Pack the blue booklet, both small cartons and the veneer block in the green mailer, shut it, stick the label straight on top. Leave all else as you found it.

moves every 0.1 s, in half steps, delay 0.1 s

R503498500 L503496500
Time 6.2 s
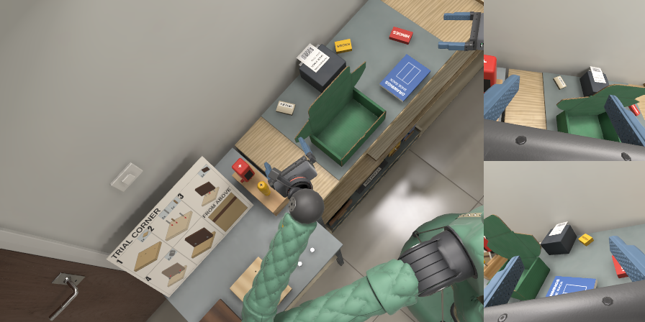C570 R574882459404516522526528593110e729945435 L456855362470550581584474548110e426904230

R503498500 B498497504
B493491514
B486481529
B479471543
L509492495 B474463554
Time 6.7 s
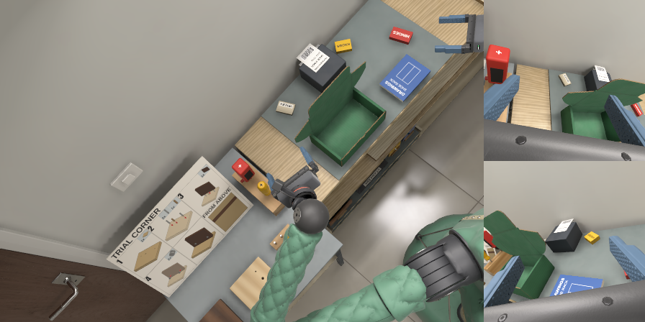C570 R570883455403517516520528594110e728945439 L458856352465551579581474553110e433904221

B470458562
B467451572
B466450574
B465448576
B466450573
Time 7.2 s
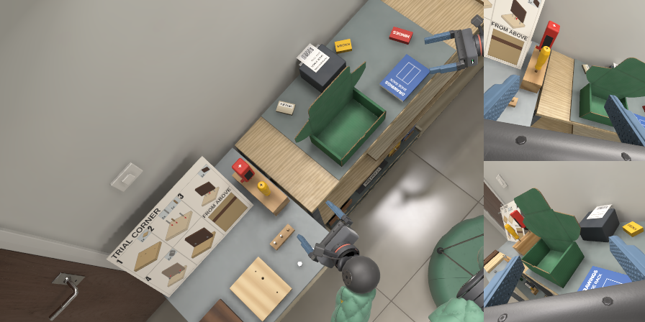C570 R561882437402517492497528596110e718945459 L478855309447550568566474571110e482904178

B469455566
B472461558
B477468549
L502498499 B483477536
B490486520
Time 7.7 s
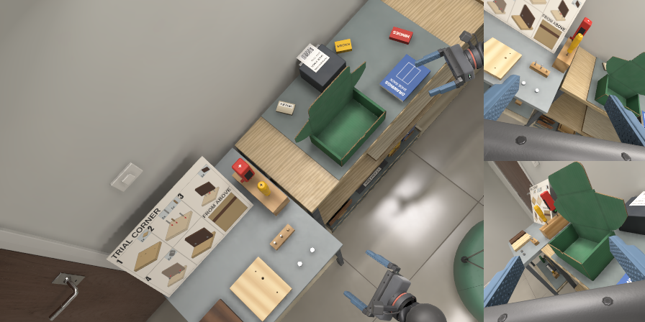C570 R556882420406516471476528593110e703945475 L503855277433550555549474583110e539904149

hold
hold
hold
hold
hold
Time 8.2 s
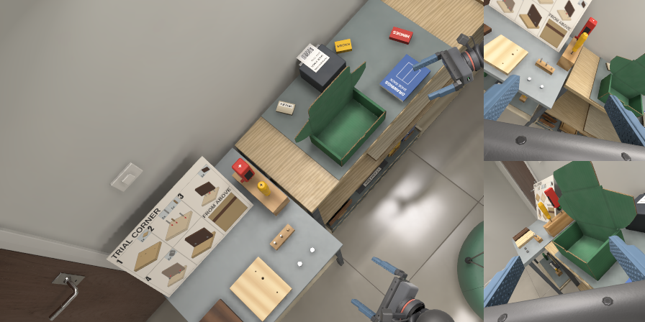C570 R556883418406517469474528593110e701945478 L505856274432551553547474584110e549904145

hold
hold
hold
hold
hold
hold
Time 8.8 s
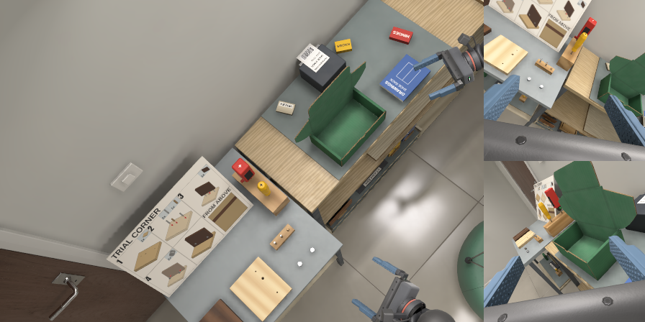C570 R556882418406517469474528593110e701945478 L506855274432550553547474584110e549904145

hold
Le493502505
Le488510509
hold
Le490506508
Le487510511
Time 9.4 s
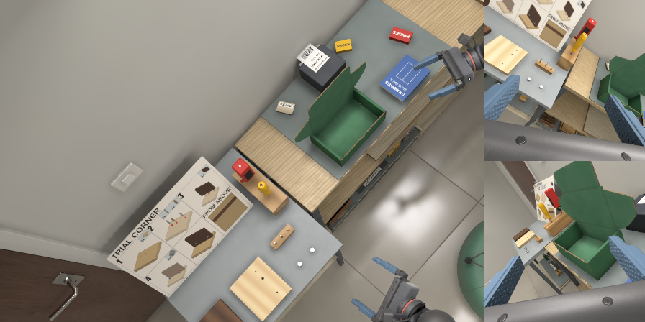C570 R556882418406517469474528593110e701945478 L506855274432550553547474584110e547906147

Le487510511
Le489508511
L503496503500500500460e485510512
L506486521508508503500e491500510
L507472545517516506500e496490501
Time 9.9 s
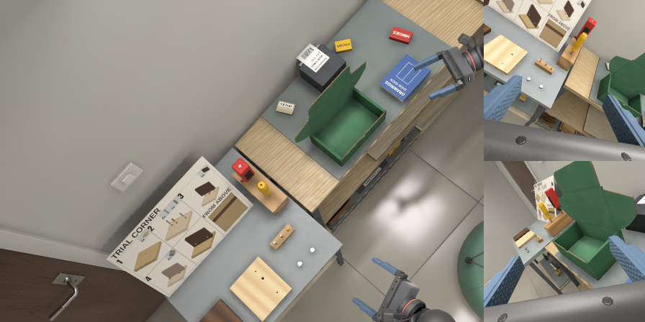C570 R556882418406517469474528593110e701945478 L506855275432550554547473584093e544910150

L511452571529526508500e496480500
L517434592541536512500e494476502
L524420600549542515500e494474502
L532412597553544516500e494472500
L538404580556542517500
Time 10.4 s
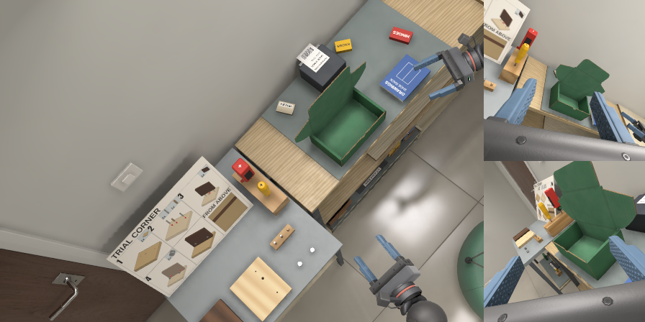C570 R556883418406517469474528593110e701945478 L509840296449521583571456555070e542905150

L542402563556540517500
L538416543546534514500
L528442521532524509500
L518464508521514505500
L515472505517512504500
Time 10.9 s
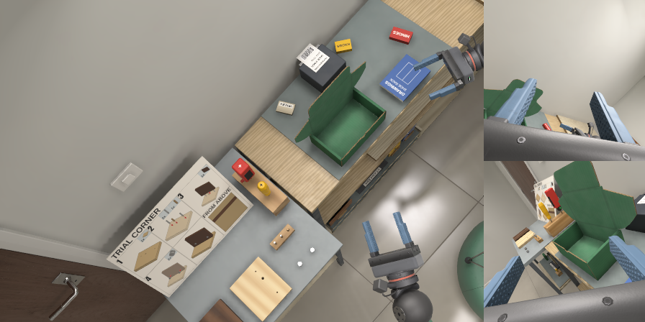C570 R556882418406517469474528593110e701945478 L517821308474482595586451514070e542897150

L514472503515510505500
L514472503515510505500
L514474503514510503500
L516474502514510503500
L515474500515510505500
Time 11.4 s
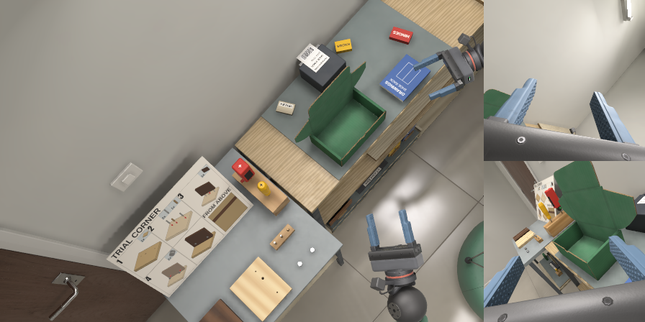C570 R556882418406517469474528593110e701945478 L519815310482470594588452501070e543892149

L518462497524514506500
L525444488537522507500
L529434482544528508500
L536424466555532513500
L541422452563536518500
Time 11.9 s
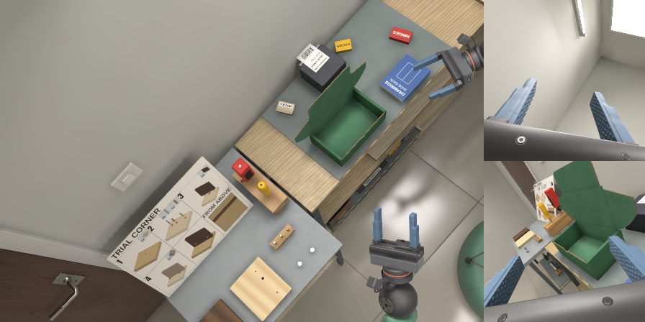C570 R556883418406517469474528593110e701945478 L524801307502442581588463471070e532905159

L522452474551530521500
L500490515528520523500
L484528558502506527500
L479552583484496530500e481446512
L474566592476490531500e481450516
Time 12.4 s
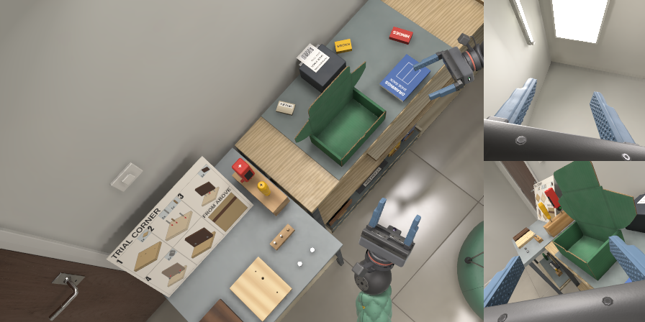C570 R556882418406517469474528593110e701945478 L525798310529427562585491449070e520913176

L466574595471486531500
L464578589467486530500
L466582584466486533500
L469588579464488534500
L471596574462492534500
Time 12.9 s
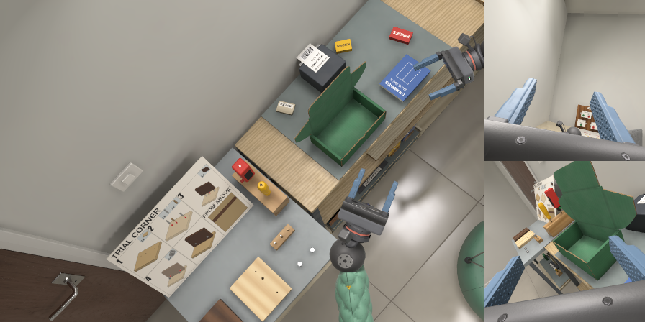C570 R556882418406517469474528593110e701945478 L516819334539456581591504458070e516899178

L471602563459494533500
Re496502500 L466608556454494531500e486444520
Re496500500 L461608548453494527500e486444520
L455608539450492526500e486448525
L446610532449490522500
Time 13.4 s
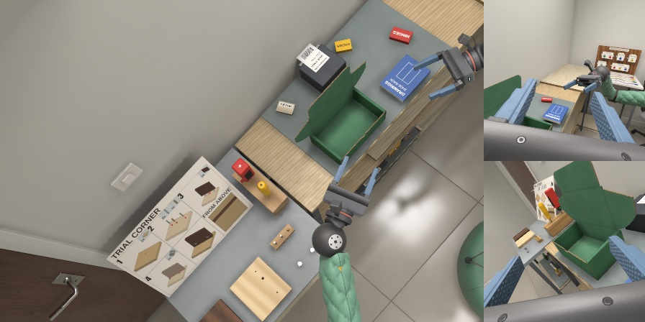C570 R556882418406517469474528593110e701945478 L506847349541501591590513459070e513885182

L440606523448486520500
L433604515449486518500
L428602509448484516500
L428596507449486512500e478464547
L428588507451488506500e475460557
